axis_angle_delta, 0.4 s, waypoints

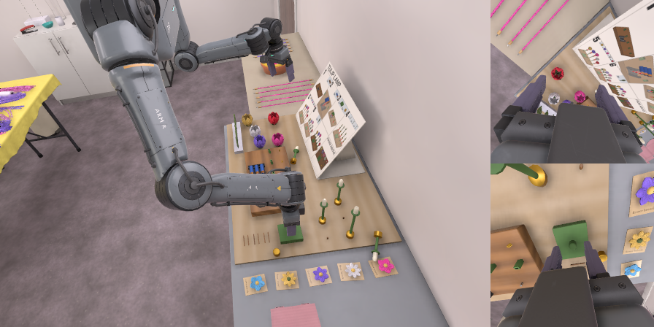R 334 -333 65, 0 0 -100, -1 -100 0, 44. L 423 281 263, 17 1 -99, 61 -78 10, 94. Base. Camera 257 -845 928, -4 69 -72, 99 -8 -13

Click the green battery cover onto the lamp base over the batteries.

right position: 0.0 -0.2 -2.3; rotation: -0.56 -0.83 0.02 0.2
left position: 0.0 0.0 0.0
base: 0.0 0.0 0.0
